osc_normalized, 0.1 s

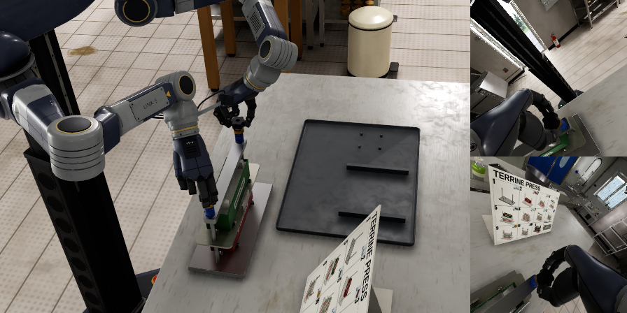R 448 -95 243, 0 0 -100, 70 -71 0, 30, tips 18 23 124, 25 68 126, 6 68 125, -10 43 56, -22 42 51. L 380 161 242, 0 0 -100, 96 28 0, 31, tips 13 -23 124, 24 -70 125, 6 -69 126, -10 -43 56, -22 -42 51. Base. Camera 1066 -862 1151, -44 63 -64, 86 50 -10

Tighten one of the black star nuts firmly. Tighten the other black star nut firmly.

[0.007, -0.001, -0.002, 0.003, 0.000, 0.141, 0.27, -0.002, -0.011, 0.000, -0.001, 0.011, 0.001, 0.000, 0.011, 0.000, 0.000, 0.000, 0.000, 0.000, 0.000, 0.000, -0.006, -0.002, 0.000, -0.002, -0.004, 0.127, 0.24, -0.001, 0.009, 0.000, 0.000, -0.011, 0.000, 0.000, -0.009, 0.001, 0.000, 0.000, 0.000, 0.000, 0.000, 0.000, 0.000, 0.000, 0.000]
